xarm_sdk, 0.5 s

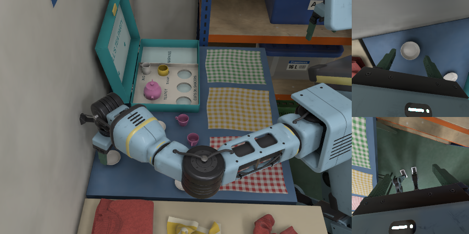R 478 -140 166, 0 0 -100, 0 -100 0, 110. L 380 736 51, 10 7 -99, 64 -77 1, 74. Base. Camera -297 833 948, 60 -28 -75, -43 -90 0
right.set_servo_cartesian([478.3, -140.0, 165.9, -180.0, 0.0, 0.0])
right.set_gripper_position(850)
left.set_servo_cartesian([380.4, 736.3, 50.7, 179.5, -7.2, 39.8])
left.set_gripper_position(570)
base.move(0.0, 0.0, 0.0)

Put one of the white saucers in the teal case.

right.set_servo_cartesian([478.3, -139.9, 165.9, -180.0, 0.0, 0.0])
left.set_servo_cartesian([382.8, 737.0, 38.7, 179.5, -7.2, 40.3])
